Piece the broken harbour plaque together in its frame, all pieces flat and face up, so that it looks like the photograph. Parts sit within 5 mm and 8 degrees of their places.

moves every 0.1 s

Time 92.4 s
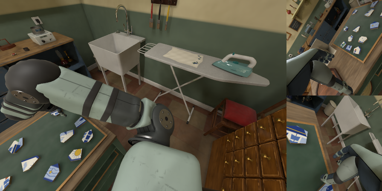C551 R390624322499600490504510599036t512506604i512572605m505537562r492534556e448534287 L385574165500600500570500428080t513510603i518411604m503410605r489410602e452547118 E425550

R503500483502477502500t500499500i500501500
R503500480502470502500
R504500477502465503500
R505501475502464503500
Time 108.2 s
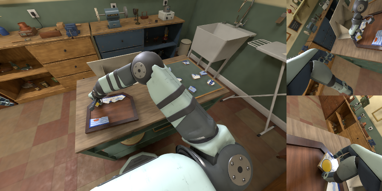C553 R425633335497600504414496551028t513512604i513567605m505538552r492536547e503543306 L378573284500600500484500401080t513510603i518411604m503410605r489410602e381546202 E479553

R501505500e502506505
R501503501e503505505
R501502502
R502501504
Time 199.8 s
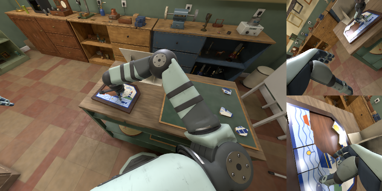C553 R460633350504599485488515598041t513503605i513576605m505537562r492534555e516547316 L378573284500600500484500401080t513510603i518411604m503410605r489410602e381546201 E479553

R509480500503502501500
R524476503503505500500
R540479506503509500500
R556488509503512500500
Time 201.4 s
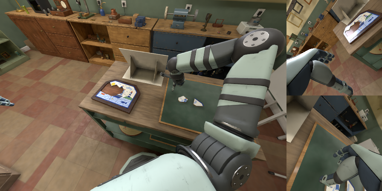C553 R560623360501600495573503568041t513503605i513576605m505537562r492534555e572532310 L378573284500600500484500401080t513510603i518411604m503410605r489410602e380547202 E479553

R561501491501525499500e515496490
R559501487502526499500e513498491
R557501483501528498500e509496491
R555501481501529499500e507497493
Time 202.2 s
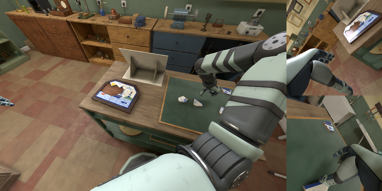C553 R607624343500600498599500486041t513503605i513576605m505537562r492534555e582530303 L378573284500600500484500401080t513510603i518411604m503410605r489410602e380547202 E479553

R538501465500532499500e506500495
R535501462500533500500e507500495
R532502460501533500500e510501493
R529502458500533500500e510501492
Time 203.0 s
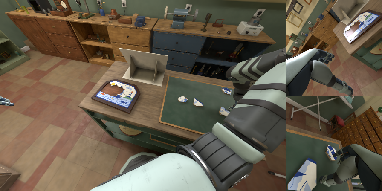C553 R630624308500600500546500411041t513502605i513576605m505537562r492534555e589529296 L378573284500600500484500401080t513510603i518411604m503410605r489410602e380546202 E479553

R517505455500531500500e507500493
R515509461500527500500e508504495
R511513472500519500500e508507499
R506516484500510500500e506508503
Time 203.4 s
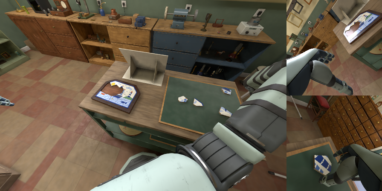C553 R636628291500600500505500400042t513502605i513577605m505537562r492534555e593531294 L378573284500600500484500401080t513510603i518411604m503410605r489410602e380547202 E479553

R502513493500504500500e503507504
R500507498e501504502
R500502499500500500500e500501501
Re499500501
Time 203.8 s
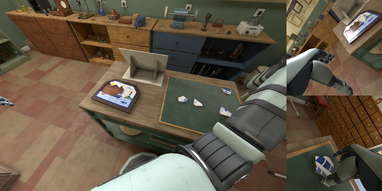C553 R637630290500600500503500400042t513502605i513577605m505537562r492534555e594532294 L378573284500600500484500401080t513510603i518411604m503410605r489410602e380546202 E479553

hold
hold
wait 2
R499501499
hold
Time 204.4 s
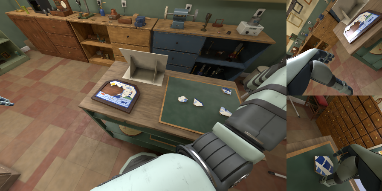C553 R636630290500600500503500400042t513502605i513577605m505537562r492534555e593532294 L378573284500600500484500401080t513510603i518411604m503410605r489410602e380546202 E479553

hold
hold
R501504500
R502507500e499504506
R502510500499500499500e498505508
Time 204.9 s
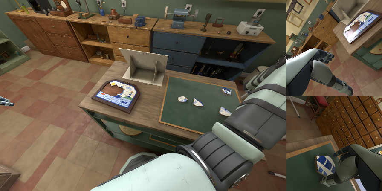C553 R637632290500600500503500400042t513502605i513577605m505537562r492534555e593533296 L378573284500600500484500401080t513510603i518411604m503410605r489410602e380546202 E479553

R500510499t500501500i500499500e500506506
R500509499500500500500t500502500i500497500e501504502
R500506499t500507500i500492500m500500498r500500499
Rt500499500i499500500m499500500r500500501
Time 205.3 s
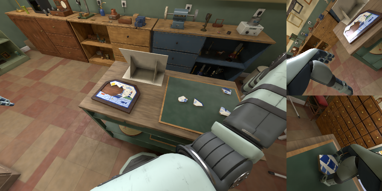C553 R637635290501600499503499400036t513505605i513572605m505537561r492534555e594535297 L378573284500600500484500401080t513510603i518411604m503410605r489410602e380546202 E479553

Rt500499500m500500501
Rt500499500i500498500m500500501r500500501
Rt500505500
Rt500509500
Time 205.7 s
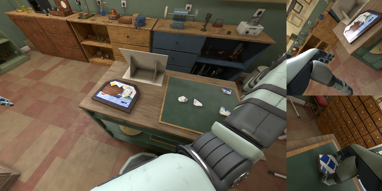C553 R637635290501600499503499400035t513506605i513571605m505537562r492534556e594535297 L378573284500600500484500401080t513510603i518411604m503410605r489410602e380546202 E479553

Rt500504500i500496500
Rt500503500i500495500
Rt500501500i500496500r500500499
Rt501507500i501493500m500500498r500500498
Rt501511499i501490499m500500497r500500497
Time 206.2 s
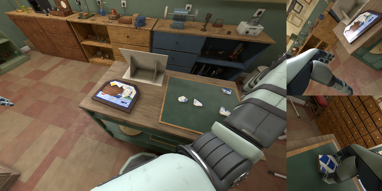C553 R637635290501600499503499400032t513508605i513569606m505537562r492534555e594535297 L378573284500600500484500401080t513510603i518411604m503410605r489410602e380546202 E479553

hold
Rt501512499i501488499m500500497r500500498
Rr500500498
Rm500500497r500500498
Ri501488498r500500498
R500500499
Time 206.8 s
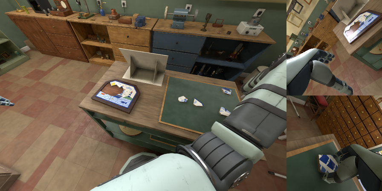C553 R637635290501600499503499400030t513510605i513568606m505537557r492534551e594535297 L378573284500600500484500401080t513510603i518411604m503410605r489410602e380546202 E479553

R500494499t500513498m500500498r500500498
R500485501500499500500
R495477509500494500500
R489474519500489500500t501512499m500500498r500501498
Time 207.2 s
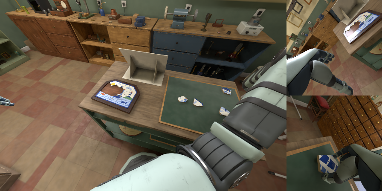C553 R635627293501600500510500400030t512510604i513568605m505537555r492534549e590531297 L378573284500600500484500401080t513510603i518411604m503410605r489410602e380546202 E479553

R482481533500482500500
R477491544499477499500
R474497548499474499500
R472499547499473500500m500501499r500501499
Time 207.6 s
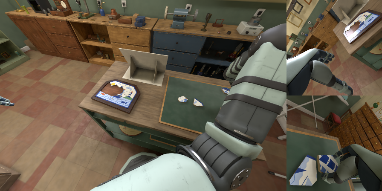C553 R627623310502600499539498408030t513510604i513568605m505537553r492535547e576527304 L378573284500600500484500401080t513510603i518411604m503410605r489410602e380546202 E479553

R469500544500472500500
R466500541500471499500
R464500538499470499500
R462500535499470500500
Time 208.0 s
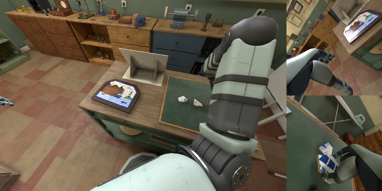C553 R610623330503600498579496438031t513510604i513568605m505538552r492536547e561526309 L378573284500600500484500401080t513510603i518411604m503410605r489410602e380546202 E479553

R461500531499470500500
R459500528499470500500
R458499526499470500500
R456500524499469500500
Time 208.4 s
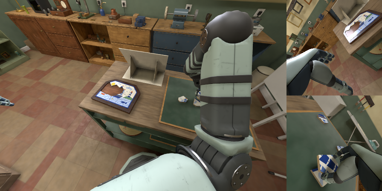C553 R591623343505600497598495480031t513510604i513568605m505538552r492536547e546524309 L378573284500600500484500401080t513510603i518411604m503410605r489410602e380546202 E479553

R455500521499469500500
R455500519499469500500
R454500518498469500500
R453500516498469500500
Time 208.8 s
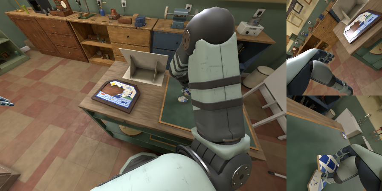C553 R571623352506600496596495528031t513510604i513568605m505538552r492536547e533522305 L378573284500600500484500401080t513510603i518411604m503410605r489410602e380546202 E479553

R453500514498469500500
R452500513498470500500
R452500511498470500500
R452500510498469501500
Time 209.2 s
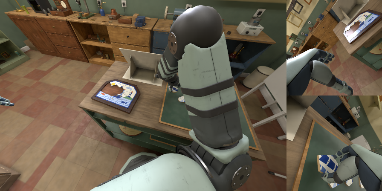C553 R550623358508600496573497568031t513510604i513568605m505538552r492536547e524520300 L378573284500600500484500401080t513510603i518411604m503410605r489410602e381546202 E479553

R451500509497469501500
R450500508497470501500
R450500507497470501500
R450500505497469501500
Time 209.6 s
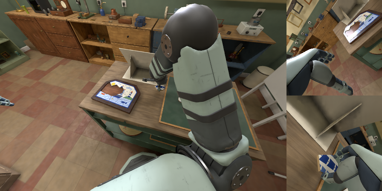C553 R527623361509599495534502594031t513510604i513568605m505538552r492536547e520519297 L378573284500600500484500401080t513510603i518411604m503410605r489410602e381546202 E479553

R450500504497470501500
R450500504497470501500
R449500503497470501500
R449500502497470501500
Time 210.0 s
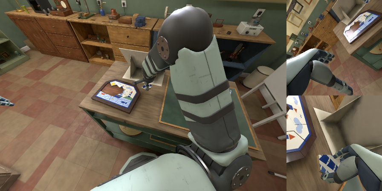C553 R504623363511599495488507599031t513510604i513568605m505538552r492536547e518520296 L378573284500600500484500401080t513510603i518411604m503410605r489410602e381546202 E479553

R449500501496470501500
R449500500496470501500
R450500500496470501500
R449500500496470501500
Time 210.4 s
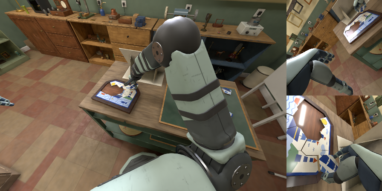C553 R481623363513599493446513583031t513510604i513568605m505538552r492536547e516524299 L378573284500600500484500401080t513510603i518411604m503410605r489410602e381547202 E479553

R449500500496471501500
R451501501497472502500
R457504500497475502500
R465508500497479501500
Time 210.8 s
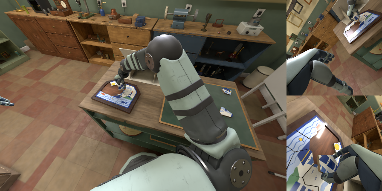C553 R461624364514599493417515554031t513510604i513568605m505538552r492536547e512533306 L378573284500600500484500401080t513510603i518411604m503410605r489410602e381547201 E479553

R478512500498486501500
R489514500499493501500
R497509499
hold
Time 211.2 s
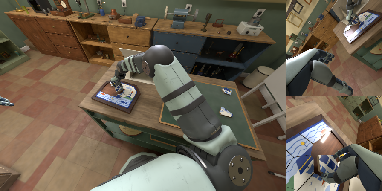C553 R456629364514599493412515545031t513510604i513568605m505538552r492536547e510541310 L378573284500600500484500401080t513510603i518411604m503410605r489410602e381547201 E479553

hold
R501500500
hold
R501501500
R500504500499501500500
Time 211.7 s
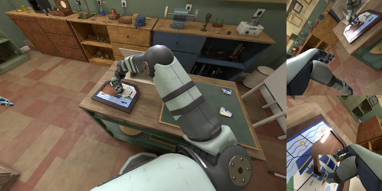C553 R456629364513599493412515545031t513510604i513568605m505538552r492536547e510541310 L378573284500600500484500401080t513510603i518411604m503410605r489410602e381547201 E479553

R499507501498502501500
R499507501
R500506500
R501507499
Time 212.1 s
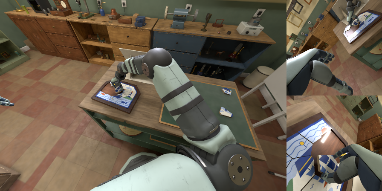C553 R455632364513599491413515547031t513510604i513568605m505538552r492536547e510543311 L378573284500600500484500401080t513510603i518411604m503410605r489410602e381547201 E479553

R501507499
R502507500
R503506500
R504504500
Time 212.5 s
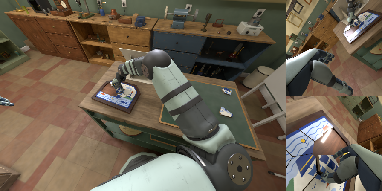C553 R455634364513599491413515547031t513510604i513568605m505538552r492536547e510545312 L378573284500600500484500401080t513510603i518411604m503410605r489410602e381547201 E479553

R505502500
R504501500
hold
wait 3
R502500499
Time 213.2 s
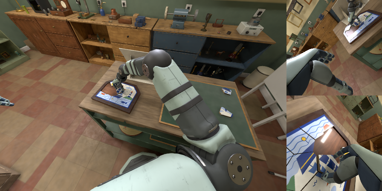C553 R456635365513599491413515547031t513510604i513568605m505538552r492536547e510545312 L378573284500600500484500401080t513510603i518411604m503410605r489410602e381547201 E479553

hold
R502500500
hold
hold
Rt501509499i500491499
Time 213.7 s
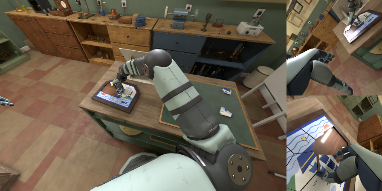C553 R457635365513599491413515546031t513510604i513568605m505538552r492536547e511545312 L378573284500600500484500401080t513510603i518411604m503410605r489410602e381547202 E479553

Rt500503500i500497500
Rt500499500i500501500
hold
Rt500499500
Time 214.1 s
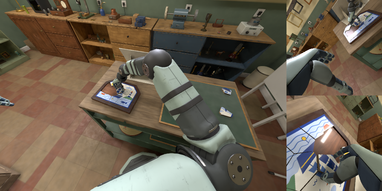C553 R457635365513599491413515547033t513508605i513570605m505538552r492536547e511545312 L378573284500600500484500401080t513510603i518411604m503410605r489410602e381547201 E479553

Rt500499500i500501500
Rt500497500i500503500
Rt500496500i500504500
Rm500499504r500499503
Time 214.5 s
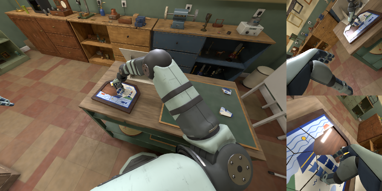C553 R457635365513599491413515547037t513505605i513572605m505538552r492536547e511545312 L378573284500600500484500401080t513510603i518411604m503410605r489410602e381547201 E479553

Rm500498506r500499504
Rm500499507r500499504
Rm500500505r500499505
Rm500501504r500499505
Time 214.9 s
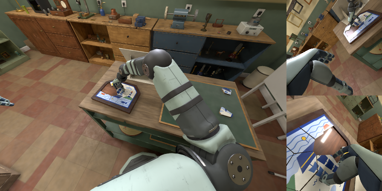C553 R457635365513599491413515547038t513504605i513573605m505536560r492534552e511545312 L378573284500600500484500401080t513510603i518411604m503410605r489410602e381547201 E479553

Rt500501500
hold
R501499499m500500501
R501493499501500501500
R503485499502500502500
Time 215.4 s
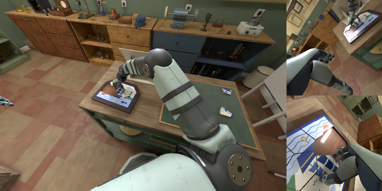C553 R457633364512599491413515547038t513505604i513573605m505537562r492534555e511544311 L378573284500600500484500401080t513510603i518411604m503410605r489410602e381547201 E479553

R513477499502503502500
R527475498502506502500t500499500i500501500
R544482499503510502500
R558492499502514501500i500501500
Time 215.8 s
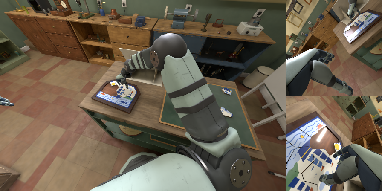C553 R468624365509599495417510555038t513504605i513574605m505537562r492534555e517532308 L378573284500600500484500401080t513510603i518411604m503410605r489410602e381547202 E479553

R564499499501516501500e522476491
R564501499501516500500i500501500e522480492
R564501499502516500500
R565501499502516500500t500499500i500501500
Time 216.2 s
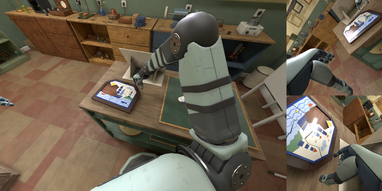C553 R492623364507600495431508572039t513504605i513575605m505537562r492534555e528522304 L378573284500600500484500401080t513510603i518411604m503410605r489410602e381547202 E479553

R565501499501516500500
R564502499501516500500t500499500i500501500
R564502499501516500500
R564501499501516500500t500499500i500501500
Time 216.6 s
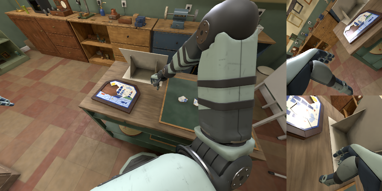C553 R520623364505600496450506587041t513503605i513575605m505537562r492534555e541518303 L378573284500600500484500401080t513510603i518411604m503410605r489410602e380547202 E479553

R564501498501516500500i500501500
R564501499501516500500t500499500i500501500
R564501499501516500500i500501500
R564502499501516500500t500499500i500501500
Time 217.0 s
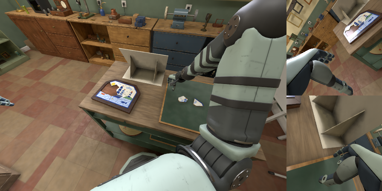C553 R552623364504600497476504597042t513502605i513577605m505537562r492534555e554517302 L378573284500600500484500401080t513510603i518411604m503410605r489410602e380547202 E479553

R564502499501516500500
R564501499501516500500t500499500i500501500
R564501499502516500500
R564501499501516500500i500501500
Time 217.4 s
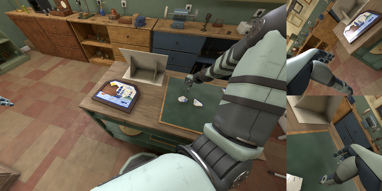C553 R580624364503600498500502600044t513501604i513578605m505537562r492534555e567519300 L378573284500600500484500401080t513510603i518411604m503410605r489410602e380547202 E479553

R564501499501516500500t499499500i500501500
R564501499501516500500i500501500
R563502499501516501500i500501500
R564501499501516501500t500499500i500501500
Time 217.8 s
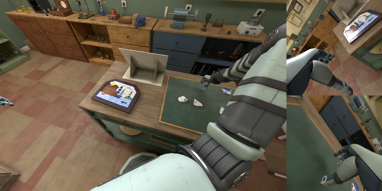C553 R608624363501600498525501597045t513500604i513579605m505537562r492534555e578524299 L378573284500600500484500401080t513510603i518411604m503410605r489410602e380547202 E479553

R564501499501516500500i500501500
R564501499501517500500t500499500i500501500
R563502498501517500500
R562503498501515500500i500501500
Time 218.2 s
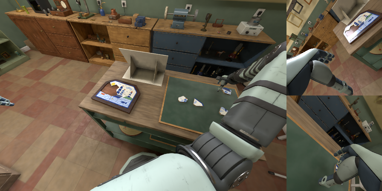C553 R636624363500600499548500588047t512499604i513580605m505537562r492534555e589532299 L378573284500600500484500401080t513510603i518411604m503410605r489410602e380547202 E479553

R554505499501513500500
R544509499501512500500
R528512499500508500500
R514513499500503500500
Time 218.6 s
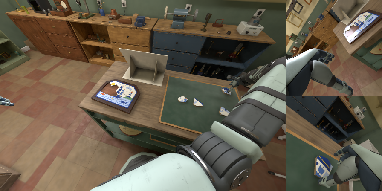C553 R655627363500600500562501578048t512499604i513580605m505537562r492534555e597543300 L378573284500600500484500401080t513510603i518411604m503410605r489410602e380547202 E479553

R505508499
hold
R499501500
hold
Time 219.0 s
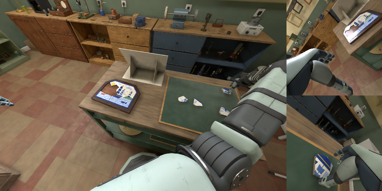C553 R656629363500600500562500578048t512499604i513580605m505537562r492534555e598545300 L378573284500600500484500401080t513510603i518411604m503410605r489410602e380546202 E479553

R499501500500501500500
R498504500
R497509500500500499500
R498513499
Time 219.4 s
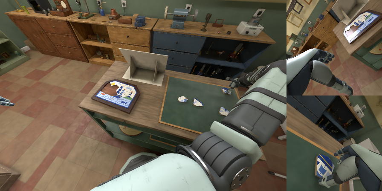C553 R656630363500600500563500578048t512499604i513580605m505537562r492534555e598546301 L378573284500600500484500401080t513510603i518411604m503410605r489410602e380546202 E479553

R499514499t500501500i500499500
R501510499
R501506499i500499500
hold
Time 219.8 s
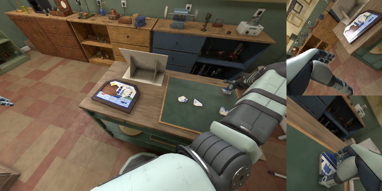C553 R655635363501600500563500578046t512499604i513579605m505537562r492534555e598549301 L378573284500600500484500401080t513510603i518411604m503410605r489410602e380546202 E479553

hold
R500501499t500502500i500498500
Rt500505500i500495500
Ri500495500
Rt500505500i500495500
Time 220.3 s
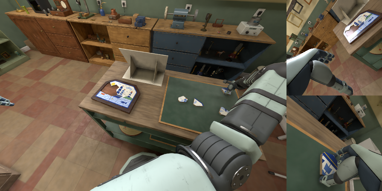C553 R655636363501600500563500578040t513503604i513575605m505537562r492534555e599549301 L378573284500600500484500401080t513510603i518411604m503410605r489410602e380546202 E479553

Rt500504500i500494500
Rt500504500
Rt500502500
Rt501507500i501493500m500500498r500500499
Rt501511500i501488500m500500497r500500497
hold
Rt500513499i500488499m500500497
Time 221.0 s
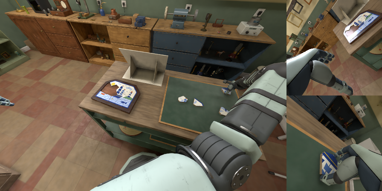C553 R655636363501600500563500578036t513505604i513571605m505537560r492534553e599549301 L378573284500600500484500401080t513510603i518411604m503410605r489410602e380546202 E479553

Rr500500498
Ri501488499m500500497r500500498
Rr500500498
hold
